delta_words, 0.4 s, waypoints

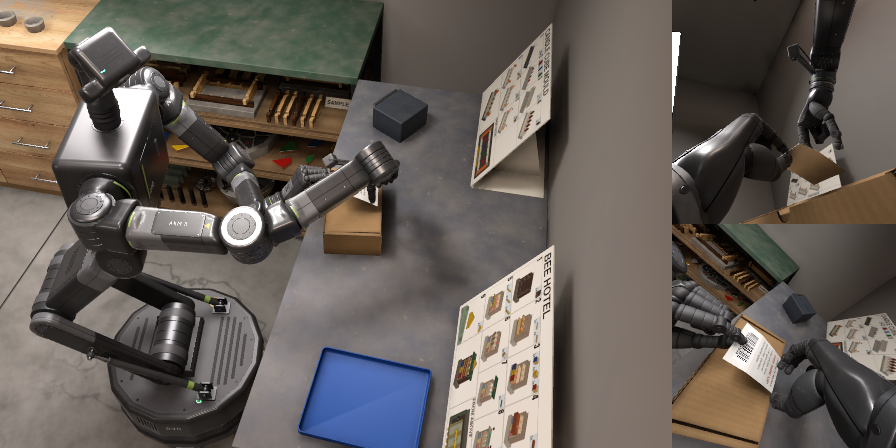R 71 1110 1088, 1 100 2, 17 -2 99, 36, tips 15 22 124, 24 72 125, 6 72 125, -10 40 66, -21 39 60. L -17 1115 1122, 98 7 21, -5 99 -10, 0, tips 16 -44 122, 17 -53 123, 7 -45 63, -10 -43 56, -22 -42 51. Base. Camera 1250, -1 75 66, 100 2 0

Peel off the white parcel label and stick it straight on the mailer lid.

R left 5 down 30 away 19 ccw 1 open 1t500500500i500500500m500500500r500500500l500500500 L left 1 down 28 tipnear 1 tipleft 6t506476487i505525486m500500500r500501500l500500500 B500500500
